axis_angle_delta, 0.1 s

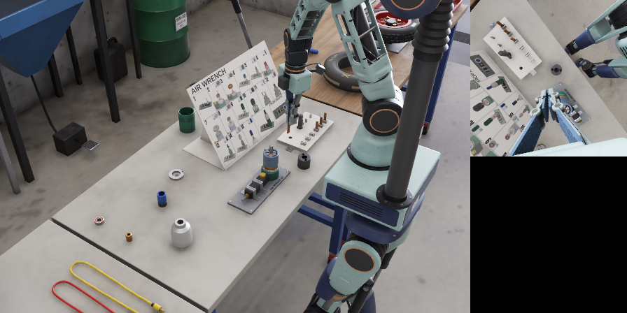R 348 -108 1005, 1 0 -100, -91 42 -1, 2. Base. Camera -330 1188 2029, 44 -64 -63, -83 -56 -1

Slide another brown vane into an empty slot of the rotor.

position: -0.2 3.3 0.9; rotation: 0.02 0.01 -1.00 20.0; gripper: 0.0
